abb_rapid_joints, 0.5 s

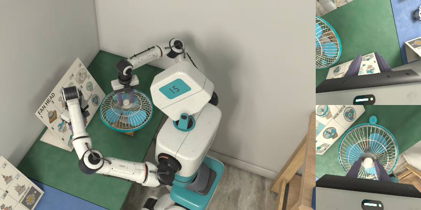R joints 122 23 -97 92 119 -95 -72, 426 -71 202, 0 0 -100, -64 -77 0, 50. L joints 117 31 -93 73 -71 107 -141, 517 204 233, 0 0 -100, 7 100 0, 54. Torso joints 301. Base. Camera -202 865 1622, 26 -56 -79, -87 -48 5
T_ROB_R: MoveAbsJ [121.6,22.6,-97.1,91.8,119.4,-94.6,-71.9], vmax, fine, tool0;
T_ROB_R: g_MoveTo 50.0;
T_ROB_L: MoveAbsJ [116.9,31.4,-93.4,72.6,-71.1,106.7,-141.0], vmax, fine, tool0;
T_ROB_L: g_MoveTo 53.6;
Set_torso [301.3];
Set_base [0.0,0.0,0.0];

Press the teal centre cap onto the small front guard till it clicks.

T_ROB_R: MoveAbsJ [121.7,23.8,-98.4,83.0,119.6,-98.2,-81.2], vmax, fine, tool0;
T_ROB_R: g_MoveTo 66.0;
T_ROB_L: MoveAbsJ [116.8,31.3,-93.5,72.5,-71.1,106.7,-141.0], vmax, fine, tool0;
Set_base [0.0,-0.1,0.0];
